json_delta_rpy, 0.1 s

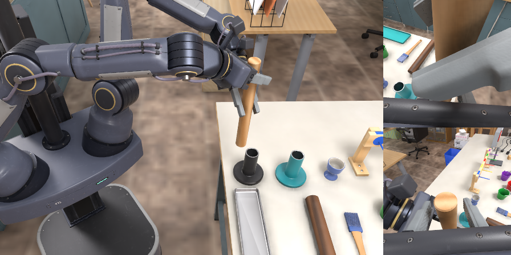R 396 432 388, 6 86 -50, 100 -7 0, 56. L 406 416 286, 78 -25 -58, -31 -95 -1, 30. Camera 814 -56 825, -58 42 -70, 58 81 0

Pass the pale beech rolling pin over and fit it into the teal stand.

{"right": {"position": {"x": -0.6, "y": -10.2, "z": 5.1}}, "left": {"grip": 0.00}}
